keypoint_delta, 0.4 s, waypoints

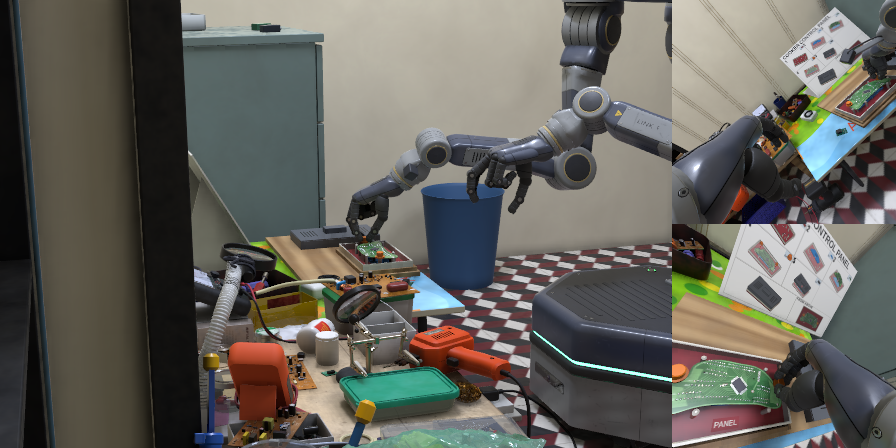R 53 532 2179, -14 99 3, -97 -14 20, 3, tips 15 38 123, 23 57 125, 6 56 124, -10 43 56, -22 42 51. L 279 395 1870, -31 95 0, 95 31 2, 57, tips 15 -10 124, 23 -83 125, 6 -83 125, -10 -41 66, -21 -39 59. Base. Camera 903, 0 23 97, 100 2 0

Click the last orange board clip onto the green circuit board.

R499495500498499502507501500t502524489i497486494m500488494r501499501l501499501 L499500500504502500496500500t500500500i500500500m500500500r500500500l500500500 B500500500
